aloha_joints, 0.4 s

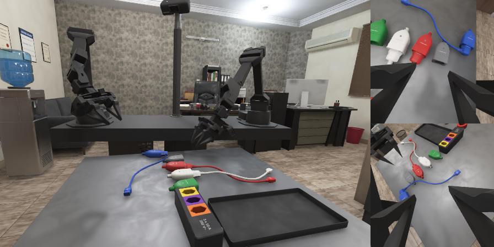R joints 15 2 128 61 39 87, 398 -262 187, 24 64 -73, 90 -43 -8, 56. L joints 48 30 104 56 24 98, 361 39 89, 9 -60 -80, -99 -15 0, 55. Camera 994 -90 296, -97 13 -20, 12 99 3
[0.831, 0.528, 1.809, 0.981, 0.415, 1.712, 0.83, 0.267, 0.031, 2.235, 1.065, 0.679, 1.518, 0.85]

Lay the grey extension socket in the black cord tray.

[0.893, 0.622, 1.728, 1.012, 0.392, 1.674, 0.83, 0.224, -0.050, 2.319, 1.117, 0.656, 1.492, 0.85]
